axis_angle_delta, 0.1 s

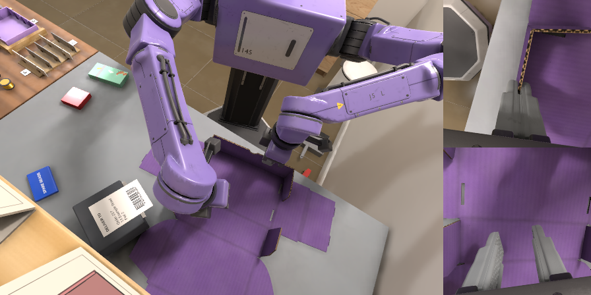R 598 -45 86, -20 25 -95, -11 96 27, 36. L 450 71 69, -4 0 -100, 99 -17 -4, 2. Base. Camera 748 -55 618, -47 -1 -88, -23 97 12

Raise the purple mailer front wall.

right position: 1.9 -5.0 1.8; rotation: -0.70 0.13 -0.70 13.5
left position: 0.0 0.0 -0.2; rotation: 0.22 0.97 0.06 0.6; gripper: 0.0
base: 0.0 0.0 0.0
